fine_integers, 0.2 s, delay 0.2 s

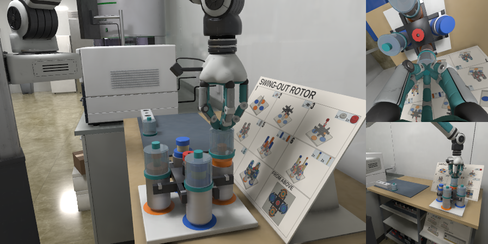R 327 -589 201, 0 0 -100, 100 -6 0, 12, tips 0 -14 146, 12 -4 147, 8 11 146, -8 12 146, -15 -5 147. Base. Camera -87 -1059 376, 53 80 -27, 83 -56 -3
32703,-58852,20110,-22915,-21486,-99,1186,0,-1427,14576,1236,-405,14651,798,1052,14644,-840,1158,14643,-1470,-481,14677,0,0,0

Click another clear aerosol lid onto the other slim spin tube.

32689,-58827,19719,-22940,-21504,-71,0,0,-233,13892,-602,184,13477,-275,-400,13497,183,-427,13543,449,192,13486,-2,0,0
